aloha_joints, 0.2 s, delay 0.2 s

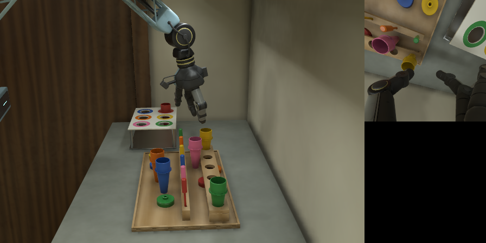R joints 12 39 14 95 -13 35 -88, 827 -11 155, 21 3 -98, -10 99 0, 54, tips 0 -40 176, 30 124 157, 0 38 178, -30 124 157. Torso joints 567. Camera 508 -1234 570, 20 92 -33, 98 -22 -2
[0.202, 0.686, 0.250, 1.657, -0.222, 0.612, -1.527, 0.35, 0.000, -0.040, 0.176, 0.030, 0.124, 0.157, 0.000, 0.038, 0.178, -0.030, 0.124, 0.157, 0.567]

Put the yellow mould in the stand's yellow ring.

[0.218, 0.714, 0.200, 1.617, -0.210, 0.615, -1.461, 0.36, 0.000, -0.040, 0.176, 0.030, 0.124, 0.157, 0.000, 0.038, 0.178, -0.030, 0.124, 0.157, 0.567]
